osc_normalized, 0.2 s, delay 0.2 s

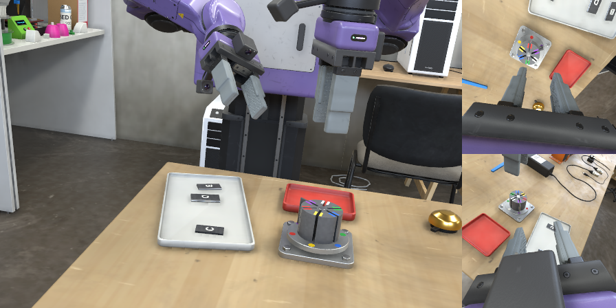R 523 -24 155, 82 33 -47, 53 -75 40, 47. L 634 96 171, 0 -1 -100, -97 -24 0, 40. Camera 1304 23 331, -95 -7 -32, -10 99 9

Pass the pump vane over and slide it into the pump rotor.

[-0.001, -0.002, 0.001, 0.000, 0.000, 0.000, 0.00, 0.000, 0.000, 0.000, 0.000, 0.000, 0.000, 0.15]
